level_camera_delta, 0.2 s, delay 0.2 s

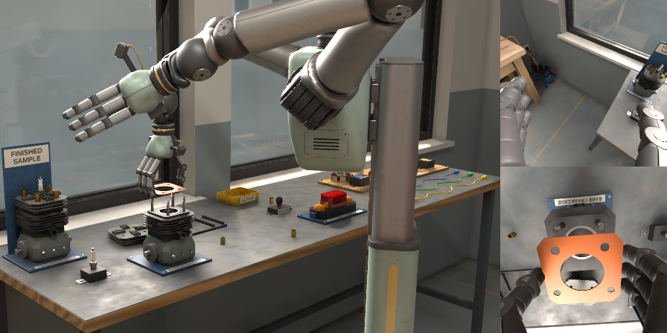R -226 453 1769, -1 100 0, -72 0 -70, 90, tips 0 -56 145, 23 52 146, 0 52 147, -23 52 146. L -288 193 1266, -84 50 21, 24 0 97, 126, tips 0 76 145, 23 -74 147, 0 -74 147, -23 -74 147. Base. Camera 661, 0 22 98, 100 -1 0

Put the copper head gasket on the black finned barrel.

R513510488499498499485t500506500i500497500m500497500r500497500 L500500500 B500500500
